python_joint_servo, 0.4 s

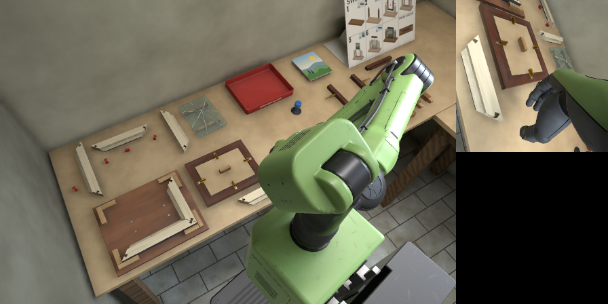R joints -58 106 135 -45 77, 328 -324 911, -1 -29 -96, 91 40 -13, 35, tips 15 22 125, 24 71 126, 7 72 125, -10 40 65. Torso joints 756. Base. Camera -8 232 1922, 41 -36 -84, -65 -76 1
arm.servo_j([-1.004, 1.856, 2.363, -0.783, 1.342])
arm.gripper.move(0.035)
arm.move_thumb(0.015, 0.022, 0.125)
arm.move_index(0.024, 0.071, 0.126)
arm.move_middle(0.007, 0.072, 0.125)
arm.move_ring(-0.010, 0.040, 0.065)
torso.move(0.756)
base.move(0.000, 0.000, 0.000)

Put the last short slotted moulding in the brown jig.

arm.servo_j([-1.005, 1.860, 2.364, -0.786, 1.346])
arm.move_ring(-0.010, 0.040, 0.066)
base.move(-0.034, -0.003, 0.156)
